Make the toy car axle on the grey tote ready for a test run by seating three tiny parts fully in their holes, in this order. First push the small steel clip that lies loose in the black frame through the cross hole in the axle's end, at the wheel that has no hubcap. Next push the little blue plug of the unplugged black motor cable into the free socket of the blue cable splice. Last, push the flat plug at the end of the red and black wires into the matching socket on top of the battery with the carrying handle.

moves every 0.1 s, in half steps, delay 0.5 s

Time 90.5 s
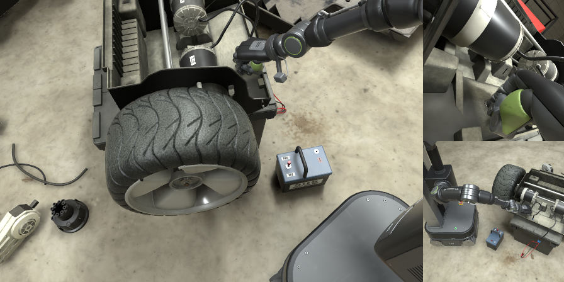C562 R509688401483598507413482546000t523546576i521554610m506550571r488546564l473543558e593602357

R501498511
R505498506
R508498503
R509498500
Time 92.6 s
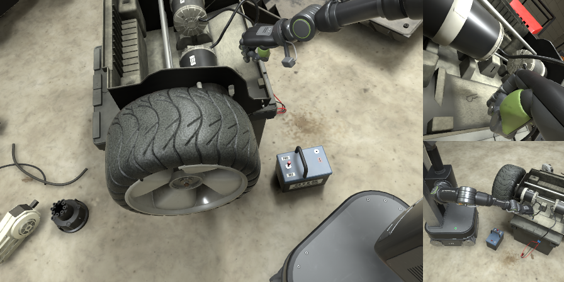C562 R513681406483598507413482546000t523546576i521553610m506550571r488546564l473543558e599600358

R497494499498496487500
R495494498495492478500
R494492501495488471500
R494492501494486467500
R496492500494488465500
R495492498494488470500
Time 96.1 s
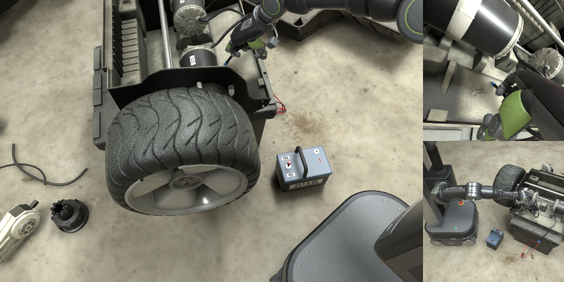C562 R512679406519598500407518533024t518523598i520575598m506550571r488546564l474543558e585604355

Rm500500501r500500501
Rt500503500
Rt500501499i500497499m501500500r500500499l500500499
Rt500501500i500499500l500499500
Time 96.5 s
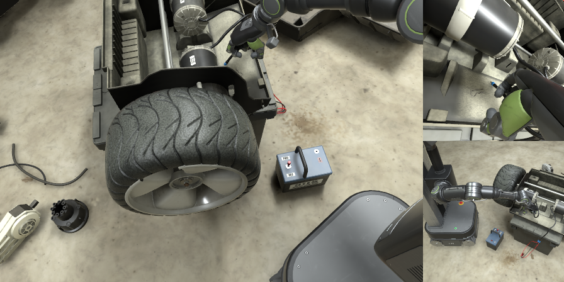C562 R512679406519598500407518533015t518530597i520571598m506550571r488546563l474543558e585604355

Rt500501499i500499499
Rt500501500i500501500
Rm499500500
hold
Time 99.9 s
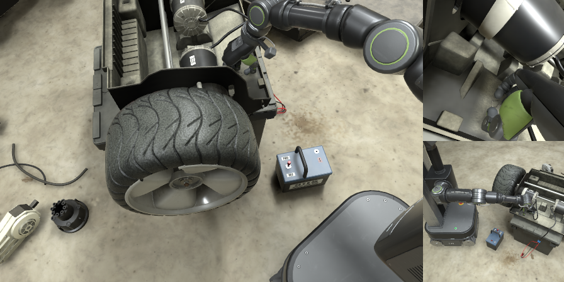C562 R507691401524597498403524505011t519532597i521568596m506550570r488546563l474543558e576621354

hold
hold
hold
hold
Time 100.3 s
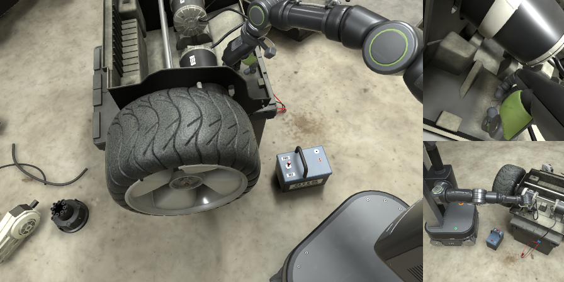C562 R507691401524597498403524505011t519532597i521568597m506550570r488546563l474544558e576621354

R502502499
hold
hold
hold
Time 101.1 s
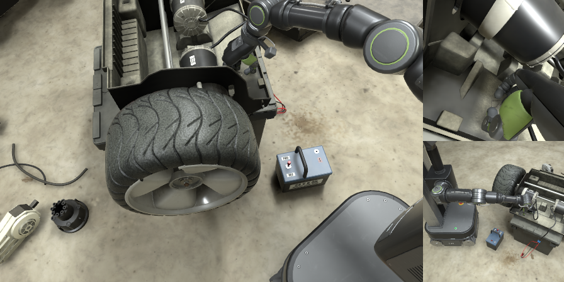C562 R507691401524597498403524505011t519532597i521568597m506550570r488546563l474544558e576621354

R512502505
R510502506
R508502503i500500501l500499500
hold
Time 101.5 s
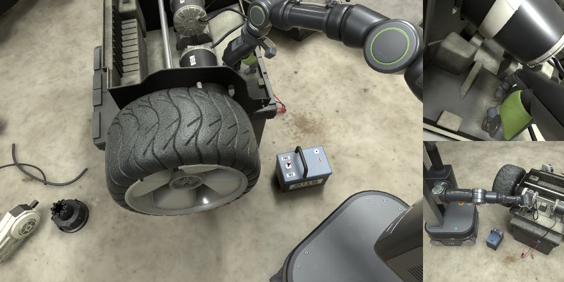C562 R507691401523597498403523505011t519532597i521568597m506550570r488546563l474544558e577621354

R504504500
hold
hold
Ri499499501
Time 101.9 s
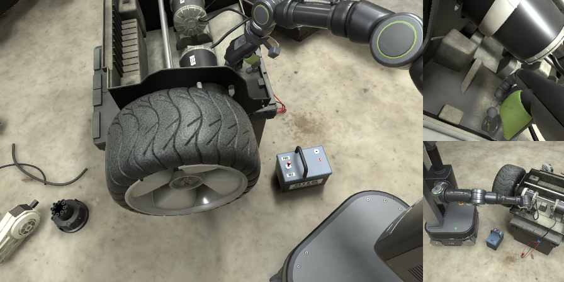C562 R509691402522598498403522505011t519532597i520570597m506550570r488546563l474544558e579619355

hold
R504504498l501500499
R504504496499500498500
R505504493
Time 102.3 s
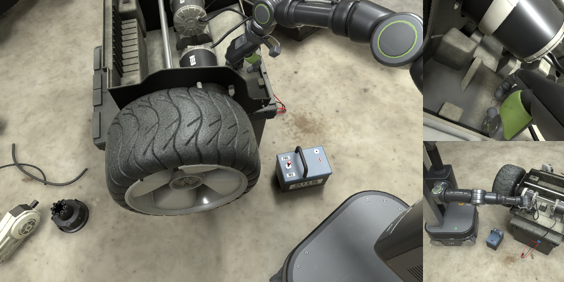C562 R509691402522598498402522505012t519532597i521569597m506550570r488546563l474543558e579619355

R504504491l500501500
R506504495
R508504498
R510504502
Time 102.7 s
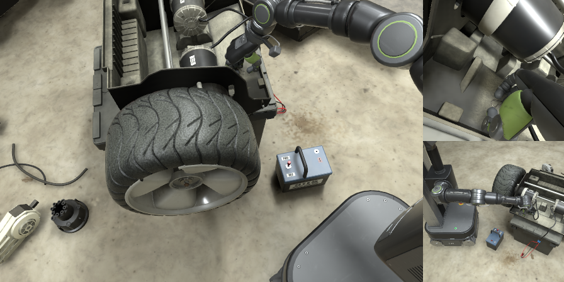C562 R509691402522598498402522505011t519532597i521569598m506550570r488546563l474543558e579619355

R510504502
R511504504
R509504504
Rt499498501l499500501
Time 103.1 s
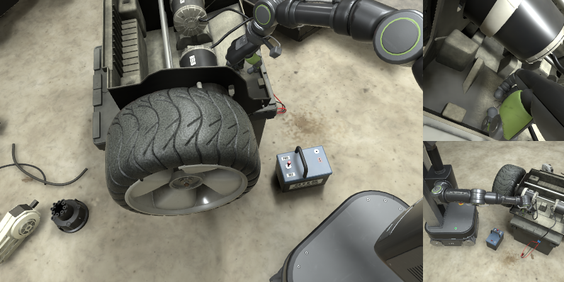C562 R510691401522598498403522505011t519532597i521568598m506550570r488546563l475544558e580618356

Ri500501500l499499501
Rt498497502
Rt498496502
hold
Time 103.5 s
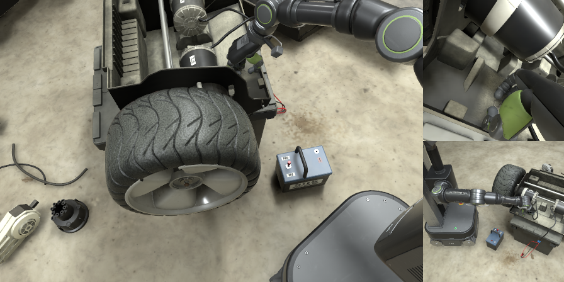C562 R510690401522598498403522505009t519534596i521568598m506550570r488546563l475544558e581617356

R500494500500500500500t497495502
R498482501500502500500i499501500l501500499
R497472504499508503500t497494502
R500474504499520503500i500500499
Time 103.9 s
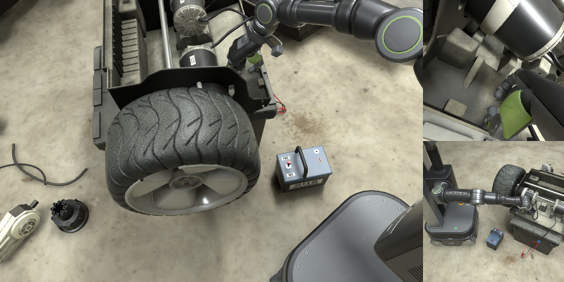C562 R511690401522597498403522505008t520535596i521568598m506550570r488546563l474544559e580617356

R503482505499532503500t501501500i500499500
R505488509501538502500t502503499
R505488509499538503500
R506488508499538503500
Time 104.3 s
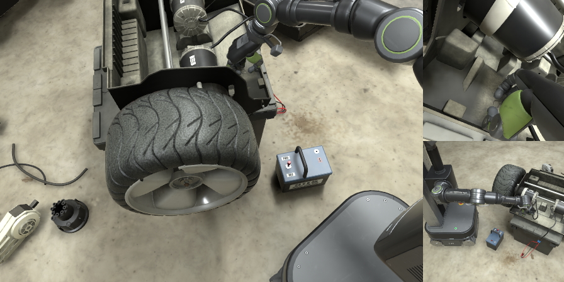C562 R510689402523597498403523506012t517532598i520569598m506550570r488546563l474543558e581616356

R505488506499538503500
R505488506501538502500
R504488507501536502500
R505488509501538502500
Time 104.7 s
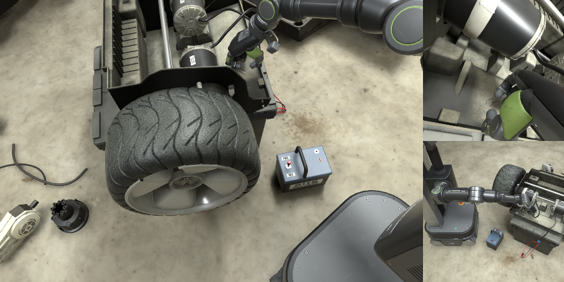C562 R511686403520598493406521527012t518531598i521569598m506550570r488546563l474543558e583610356

R504490507501538502500
R504494503500538500500l499501500
R502498499502536499500
R499500498506538499500
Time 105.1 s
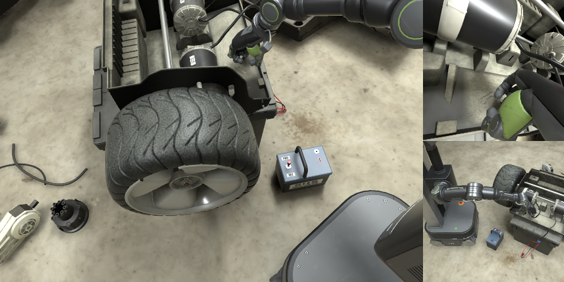C562 R512684405515598487416520550011t518532598i521569598m506550570r488546563l474543558e583604354

R498502496508538498500l500500501
R498504496509538500500
R497504495507536501500
R497504495506536499500
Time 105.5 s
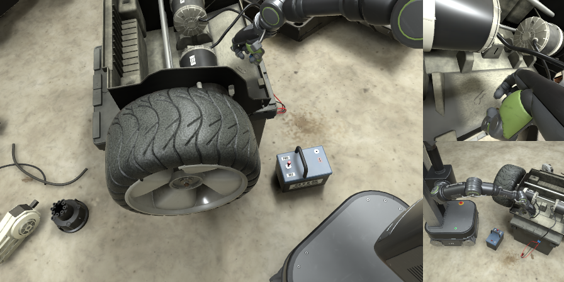C562 R512682406511598484432519570011t518532598i521569598m506550570r488546563l474544558e579600350

R497504495508538498500
R497508495508536498500
R496512493509530495500
R495520491512518492500l501500499
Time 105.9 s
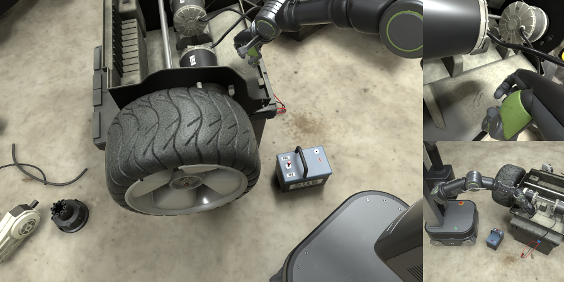C562 R512683406507599487452515586011t518532598i521569598m506550570r488546563l474544558e572597343

R494524488510508488500e476524483
R495516491
Rl500499500
hold
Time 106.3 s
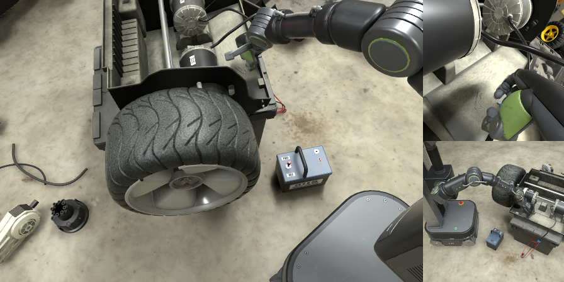C562 R511685405505599490475511596011t518532598i521569598m506550570r488546563l474544559e564599335

hold
R499500498502498499500
R498504496504496498500
R498506496505494497500
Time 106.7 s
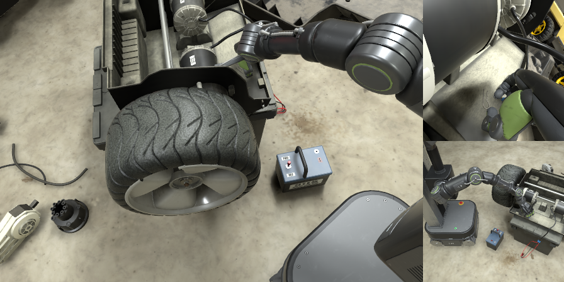C562 R511688403510599494481508598011t518532598i521569598m506550570r488546563l475544558e561602333

R500506496e502502504
R501504497l499501500e507500510
hold
R500502500
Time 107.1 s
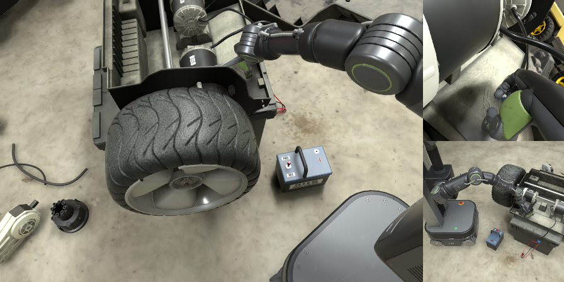C562 R510689403511599495480507598011t518532598i521569598m506550570r488546563l475543558e560602333

R502504499
R502506499r500500501e504502507
R502504499
R502506499
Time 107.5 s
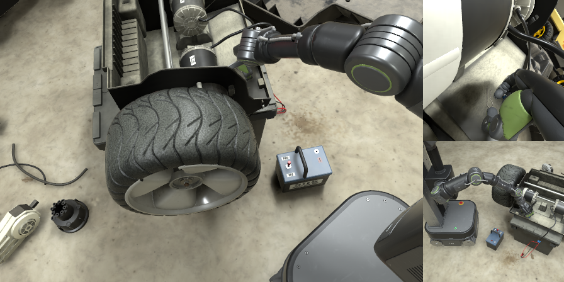C562 R510690403512599497479506597011t518532598i521569598m506550570r488546563l474544558e561603334

R502508499l501500501
R500498500
hold
hold
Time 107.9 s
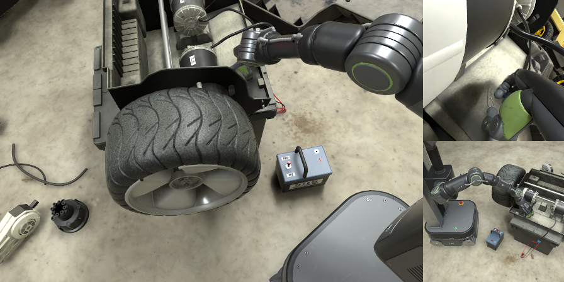C562 R510691403512599497478506597011t518532597i521568598m506550570r488546563l474544558e561603334

Rr500501500
hold
Rl499499499
hold
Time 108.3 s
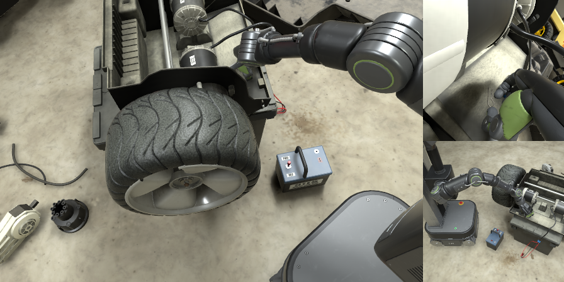C562 R510690403512599497478506597011t518532597i521568598m506550570r488546564l474544559e562603335

R501500497
hold
R501502497
hold
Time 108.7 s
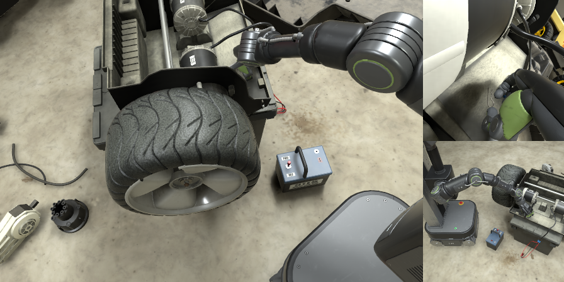C562 R510691403512599497478505597011t518532597i521568598m506550570r488547563l475544559e562603335

Rr500500501
Rr500499501l501501500
hold
hold
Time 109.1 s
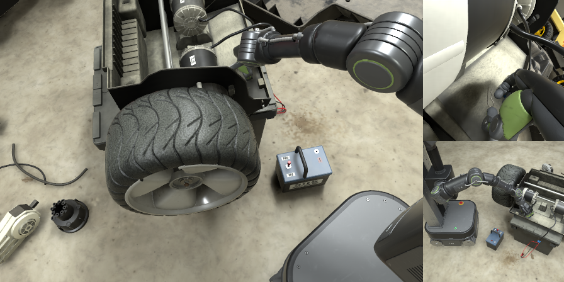C562 R510691403512599497478506597011t518532597i521568598m506550570r488547564l474543558e562603335

Ri500500499
hold
Rr500500499l499500500
R500504500500498500500
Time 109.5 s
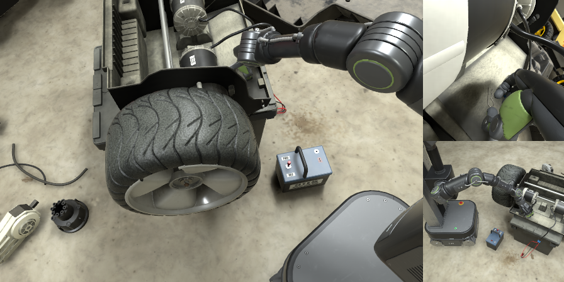C562 R510691403512599497478506597011t518532597i521568598m506550570r488546564l474544558e562603335

R502504504i500500501
R501504506
R503504510
R504504512r500501500
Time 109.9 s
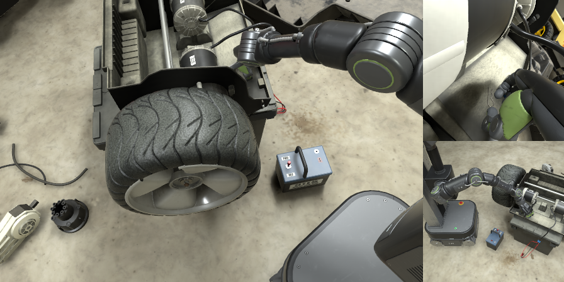C562 R510691403512599497478506597011t518532597i521568597m506550570r488546564l475544558e562603335

R506504512r500501501
R506504512
R506506512
R505506511
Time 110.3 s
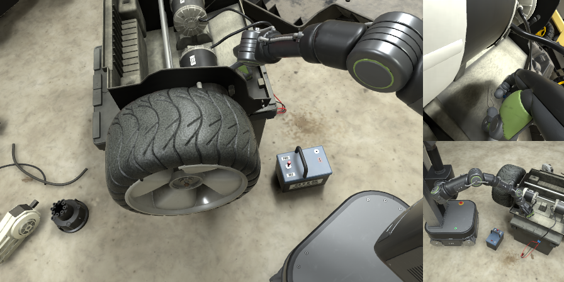C562 R510691404512599497477506597011t519532597i521568597m506550570r488546563l474544558e562604336

R505506511l501499500
Rr500501502
Ri499501499
Rt499499500
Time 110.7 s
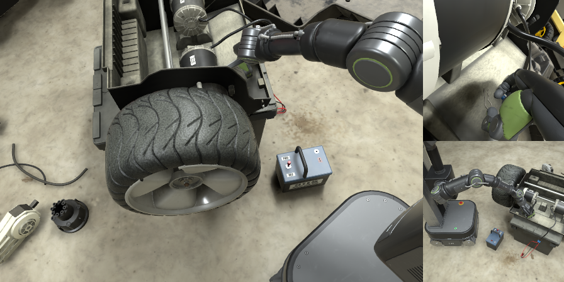C562 R510691406512599497477506597011t519532597i521568597m506550570r488546563l474544558e562605337

Ri500501500r499501503
hold
Ri500500501l499501501
Ri500499500
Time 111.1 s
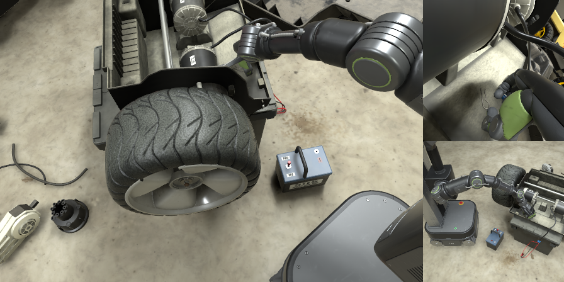C562 R510691407513599498477505597011t519532597i521568598m506550570r488546563l474543558e562606338

hold
R505506502t501500501
Rt501501500
hold
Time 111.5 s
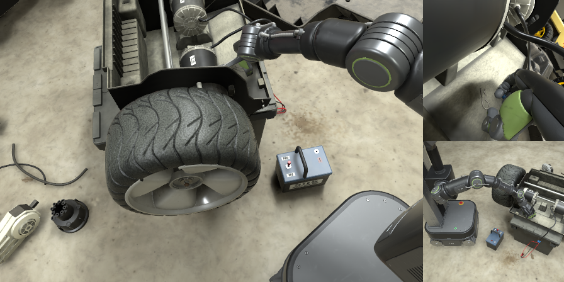C562 R511691407513599498477505597012t518532597i521569597m506550570r487546563l475543558e562606338

Rl500500499
R504506498r501501502
R504504494
R502504490
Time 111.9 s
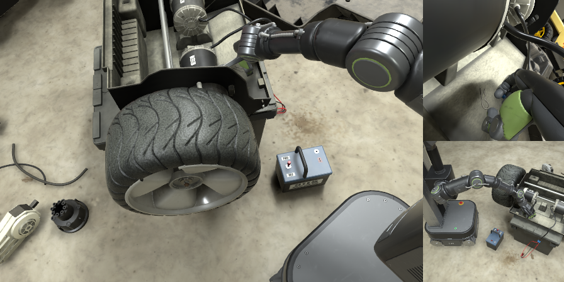C562 R511691407513599498477505597011t518532597i521569597m506550570r487546564l474544559e562606338

R499504489496498500500
R495504491496496500500l500499500
R492504493496494500500
R493504495496496500500r500499500
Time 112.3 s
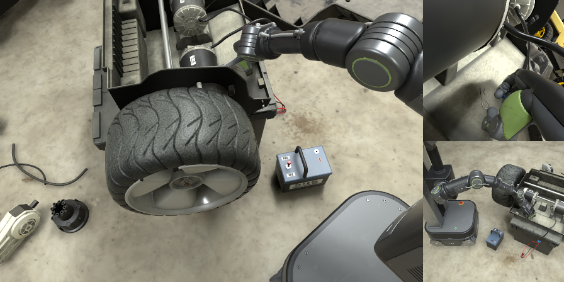C562 R510691407513599498477505597010t519533597i521569597m506550570r488546564l474544558e562605337

Rr500499499
hold
R499502498
Rr500500499
